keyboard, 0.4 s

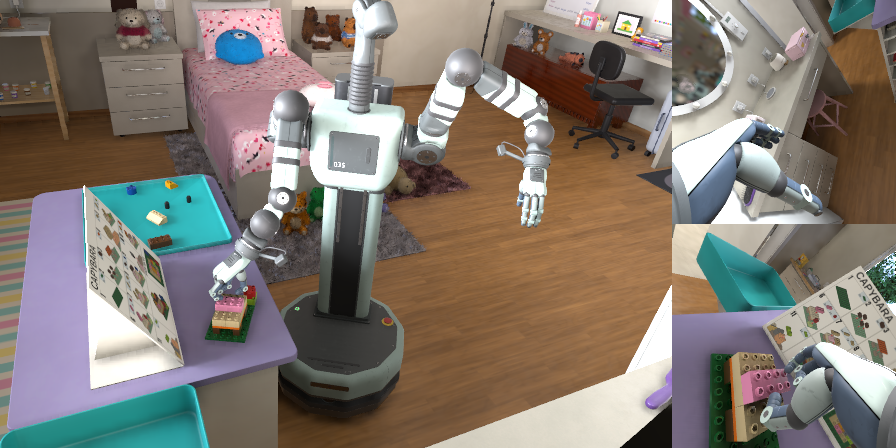R -206 832 961, -6 100 -4, -79 -8 -61, 20, tips 14 17 90, 14 61 90, 6 37 54, -8 36 48. L 518 648 1132, 0 100 0, 14 0 99, 81, tips 13 10 103, 18 -89 104, 3 -90 105, -11 -90 102. Base. Camera 1688, 3 53 85, 100 -6 0

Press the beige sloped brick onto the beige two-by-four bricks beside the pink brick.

R> a31 r20 w43 e5 z23 thumb 0 -14 12 index 0 15 12 middle 0 0 5 ring 0 -1 5
